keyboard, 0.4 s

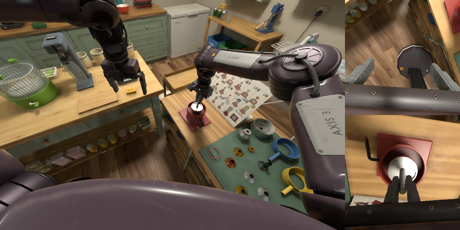R 158 513 475, 1 100 1, -64 0 77, 13. L -171 319 355, 0 100 0, 99 0 -12, 110. Base. Camera 692, 0 81 58, 100 0 0

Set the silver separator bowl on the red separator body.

R> d1 f6 e4 x6
